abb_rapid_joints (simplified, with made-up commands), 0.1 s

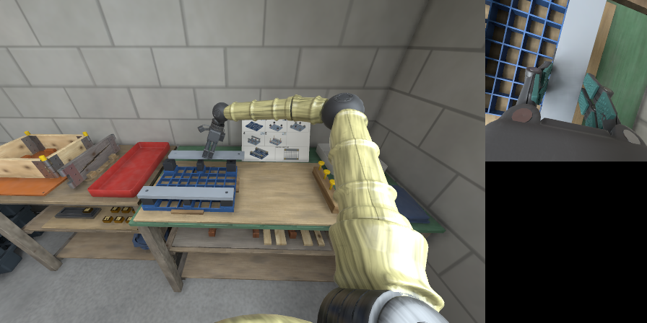R joints 114 47 58 85 118 60 -30, 889 -298 145, 19 31 -93, 84 -54 0, 57. Torso joints 561. Base. Head -31 35. Camera 126 -47 628, 70 -42 -57, -52 -86 0
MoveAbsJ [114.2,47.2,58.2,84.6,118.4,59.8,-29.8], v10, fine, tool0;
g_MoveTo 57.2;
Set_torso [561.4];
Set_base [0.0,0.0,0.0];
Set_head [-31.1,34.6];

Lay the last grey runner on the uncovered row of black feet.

MoveAbsJ [113.2,44.3,58.6,83.8,118.5,58.4,-27.9], v300, fine, tool0;
g_MoveTo 49.4;
Set_base [0.2,0.0,0.0];
Set_head [-30.9,34.6];
